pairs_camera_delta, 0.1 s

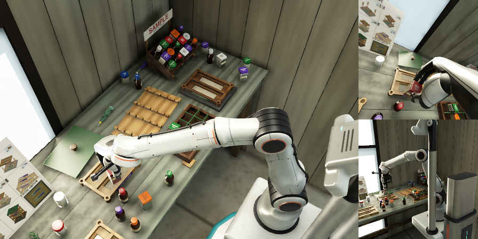R -247 180 1278, 1 63 78, -59 -63 51, 35, tips 22 38 177, 34 94 178, 9 94 178, -15 61 79, -31 60 73. Base. Camera 1288, -1 -62 -78

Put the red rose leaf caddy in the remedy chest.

position x=+40 y=-31 z=+23 rotation rx=+0.3 ry=-1.4 rz=-1.8 grip=-15 thumb thumb_x=+1 thumb_y=+17 thumb_z=-5 index index_x=-1 index_y=-8 index_z=-2 middle middle_x=-1 middle_y=-9 middle_z=-3 ring ring_x=+0 ring_y=+0 ring_z=+0 little little_x=+1 little_y=+0 little_z=+0 | base forward=+0 left=+0 turn_left=+0.0
